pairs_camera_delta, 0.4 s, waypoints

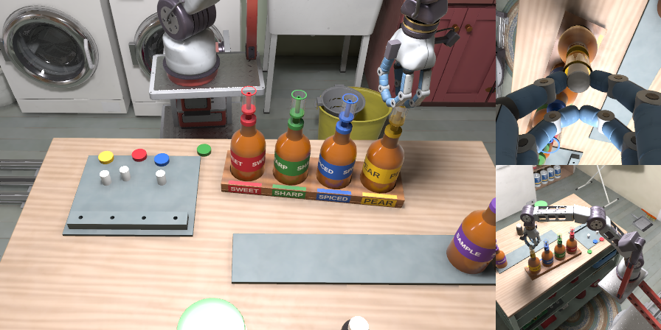R 301 -136 918, -1 69 73, 30 70 -65, 18, tips 19 -16 147, 18 17 147, -18 7 143, -18 -6 143. Base. Camera 862, 1 -68 -73

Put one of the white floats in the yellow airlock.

position x=+0 y=+0 z=+0 grip=+5 thumb thumb_x=+0 thumb_y=-4 thumb_z=-1 index index_x=+0 index_y=+4 index_z=-1 middle middle_x=+0 middle_y=+4 middle_z=+0 ring ring_x=+0 ring_y=-4 ring_z=+0 | base forward=+0 left=+0 turn_left=+0.0
